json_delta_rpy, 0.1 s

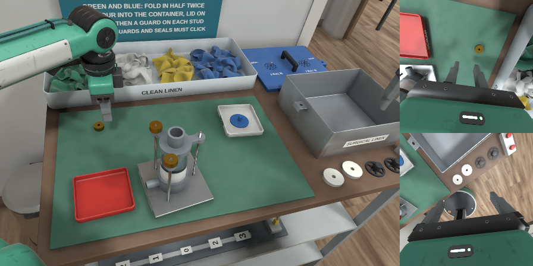R 570 -220 259, 0 0 -100, 0 -100 0, 110. L 572 425 101, 1 -1 -100, 93 38 1, 35. Base. Camera 77 190 591, 70 1 -72, 13 -98 12

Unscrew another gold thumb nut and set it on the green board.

{"right": {"position": {"x": -0.1, "y": -0.3, "z": 0.0}}, "left": {"position": {"x": -7.4, "y": -11.3, "z": 12.1}, "rotation": {"roll": -0.2, "pitch": 0.1, "yaw": -11.7}}}
